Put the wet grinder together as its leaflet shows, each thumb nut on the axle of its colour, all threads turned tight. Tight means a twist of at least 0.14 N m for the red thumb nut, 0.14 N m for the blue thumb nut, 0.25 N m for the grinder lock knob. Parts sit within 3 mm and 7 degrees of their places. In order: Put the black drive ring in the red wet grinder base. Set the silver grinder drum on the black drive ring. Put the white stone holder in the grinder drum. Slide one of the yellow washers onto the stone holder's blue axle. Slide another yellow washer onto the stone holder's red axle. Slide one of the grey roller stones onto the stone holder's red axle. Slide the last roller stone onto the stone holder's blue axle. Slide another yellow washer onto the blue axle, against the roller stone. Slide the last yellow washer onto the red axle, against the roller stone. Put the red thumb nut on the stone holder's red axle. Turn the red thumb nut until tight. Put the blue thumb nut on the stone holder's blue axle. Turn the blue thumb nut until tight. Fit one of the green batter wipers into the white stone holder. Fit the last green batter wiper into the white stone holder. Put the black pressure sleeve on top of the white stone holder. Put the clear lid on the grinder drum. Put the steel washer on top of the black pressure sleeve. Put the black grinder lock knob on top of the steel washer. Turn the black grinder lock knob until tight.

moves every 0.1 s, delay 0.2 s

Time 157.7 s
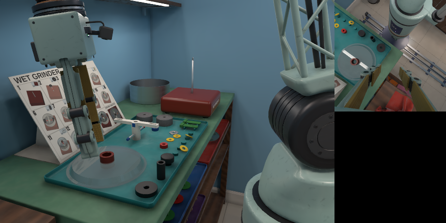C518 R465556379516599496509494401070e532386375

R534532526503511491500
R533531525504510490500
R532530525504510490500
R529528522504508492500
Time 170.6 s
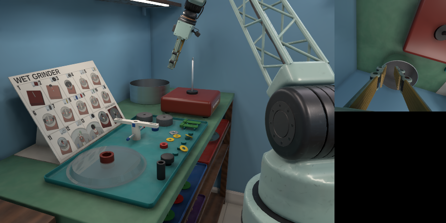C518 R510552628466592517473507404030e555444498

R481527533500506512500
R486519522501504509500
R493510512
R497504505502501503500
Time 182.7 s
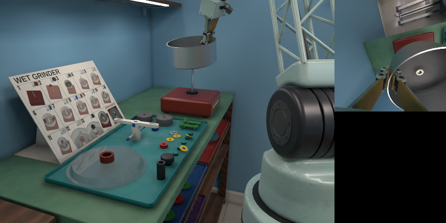C518 R553525592488592536433519428004e568402451

R500516500497501504500
R500516500498501503500
hold
hold
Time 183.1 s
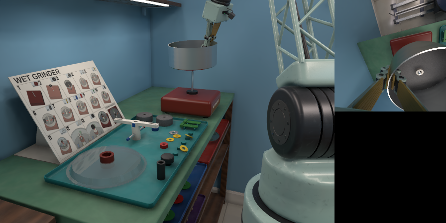C518 R554531593482593531432511428004e571406457

hold
R498508498
R498516498
R498528498
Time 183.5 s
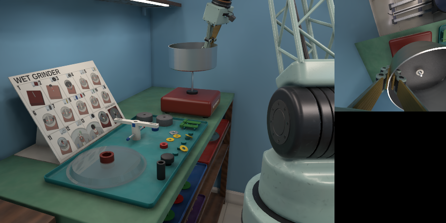C518 R554532594481594529432509427004e572407460

R498533498
R498536499502502498500
R498536499
R500538498
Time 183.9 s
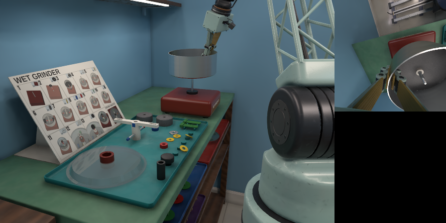C518 R554542593481594530431509428004e572409463

R499529498
R500535499502501499500
R500521500501501500500
R502520500498501502500
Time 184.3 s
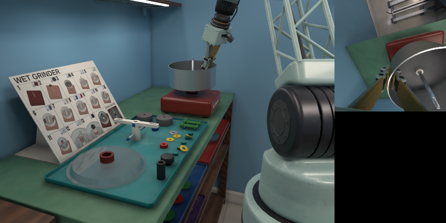C518 R554557594482593531431510428005e571413468

R501513501498501503500
R502508502496501504500
R501506502498501504500
R501504501
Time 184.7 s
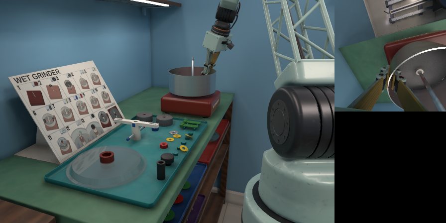C518 R554564594479594526431504427004e572417474

R501502500501501502500
R500501500
hold
R500501500
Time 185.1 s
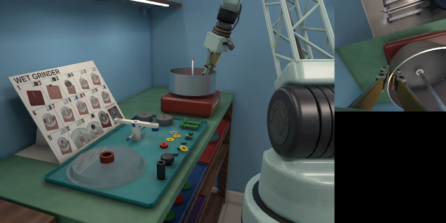C518 R555565594477594524431501428004e574419476

hold
R499506501502501501524
R500503501502501500500
R500500500
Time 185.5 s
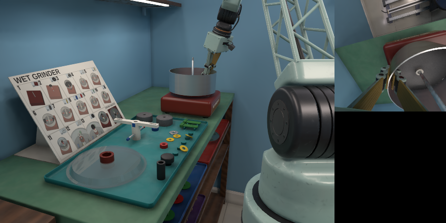C518 R555565594477594524431501428004e574419476

R501495498
hold
hold
hold
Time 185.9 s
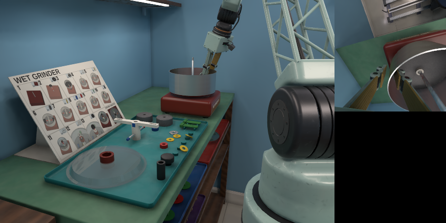C518 R555565594477594525430502428030e574419475

hold
R502488498
R506475494
R510460490
R511456487499500500518
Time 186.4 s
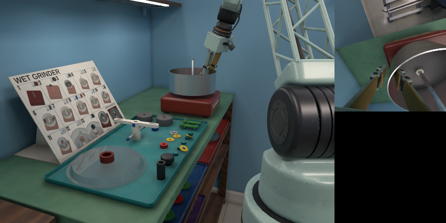C518 R555564594477594525430502428030e574418475

R506459484499499500500
R499469480499498499500
R485484471498497498500
R473494461497497497500
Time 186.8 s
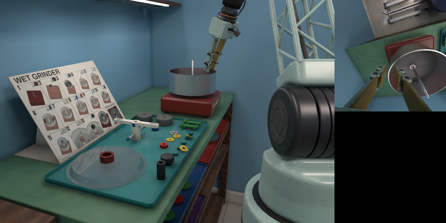C518 R559547589477594526430502428034e576410464

R466499456497496496500
R466500455497496496500
R466500455497495496500
R465501454496495496500
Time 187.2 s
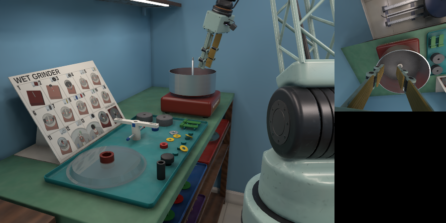C518 R549542575479595523434504425048e570403453

R465500455496495496500
R466500455496496497500
R466500455496495497500
R465501455496495497500
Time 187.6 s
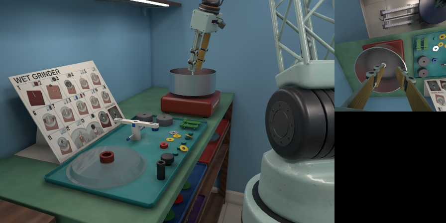C518 R535542556484597520438506421048e563397441

R465504456496495497500
R466508455495495497500
R467513457495495497500
R468516458496495498500
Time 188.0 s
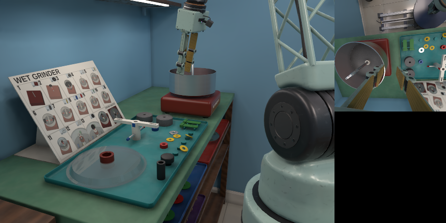C518 R521543538488598517444507418048e557393431

R468519457496496498500
R468521458496496498500
R468522458495495498500
R468522458495495498500
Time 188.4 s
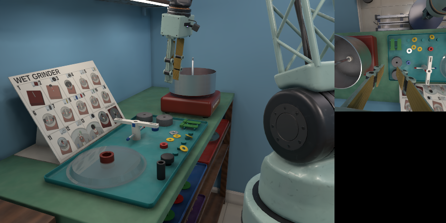C518 R507549521491599512449506414048e550392425

R468521458496495498500
R468521458496495498500
R469520458496495498500
R468521459495496498500
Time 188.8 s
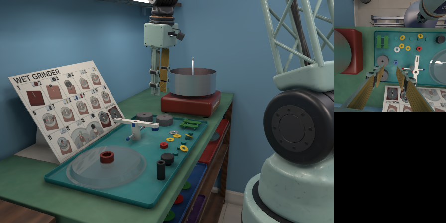C518 R494558504495600508455505411048e542393424

R468521459495496499500
R472520462495496499500
R480518473
R488516486497498501500
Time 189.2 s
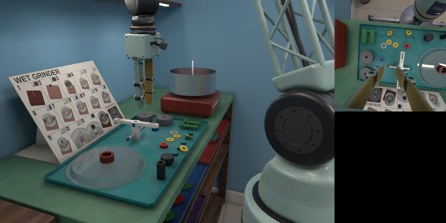C518 R480566488500600504460503408048e531395422

R496510495498499501500
R499504499
hold
hold
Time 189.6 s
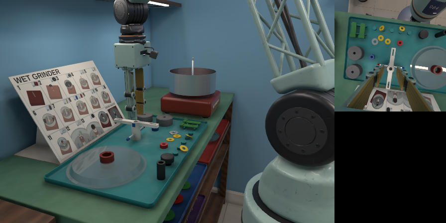C518 R475572480501600501463502407048e525397423

hold
hold
R499512500
R498523500
